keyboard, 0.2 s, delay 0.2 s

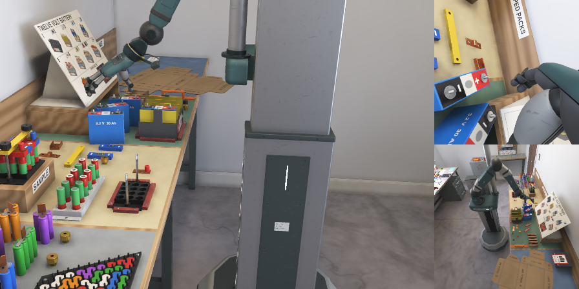R -330 457 1560, -21 93 31, -86 -3 -50, 96, tips 16 -22 117, 21 116 118, 4 117 119. Base. Camera 1431, 1 37 93, 100 -4 0

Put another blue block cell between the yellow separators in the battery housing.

B 6 0 0.0
